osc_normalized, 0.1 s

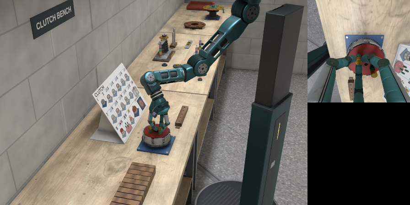R 223 466 968, 0 0 -100, 100 -6 0, 18, tips 0 -18 153, 15 9 153, -15 9 153. Base. Camera -763 1592 1905, 59 -65 -47, -75 -67 -2

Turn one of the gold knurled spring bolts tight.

[0.001, 0.002, -0.002, 0.000, 0.000, 0.000, 0.97, 0.000, 0.010, -0.009, -0.012, -0.007, -0.011, 0.006, -0.004, -0.010, 0.000, 0.000, 0.000]
